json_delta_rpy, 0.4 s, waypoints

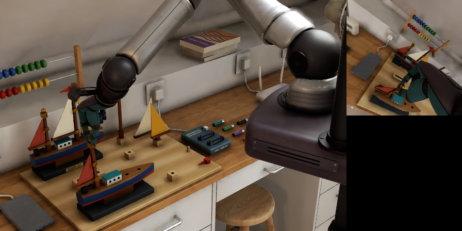R 561 180 238, 2 6 -100, 94 -33 0, 3, tips 16 34 125, 16 58 126, 6 45 66, -10 42 59, -22 41 53. Base. Camera -260 1064 891, 48 -75 -45, -84 -54 -1

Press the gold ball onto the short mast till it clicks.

{"arm": {"position": {"x": 0.2, "y": -0.8, "z": -5.7}, "grip": 0.00, "thumb": {"thumb_x": 1.2, "thumb_y": 8.1, "thumb_z": -2.1}, "index": {"index_x": 1.2, "index_y": -7.9, "index_z": -2.3}, "middle": {"middle_x": 0.0, "middle_y": 0.0, "middle_z": -0.1}, "ring": {"ring_x": -0.1, "ring_y": -0.7, "ring_z": 0.7}, "little": {"little_x": 0.2, "little_y": 0.0, "little_z": -0.1}}, "base": {"forward": 0.0, "left": 0.2, "turn_left": 0.0}}
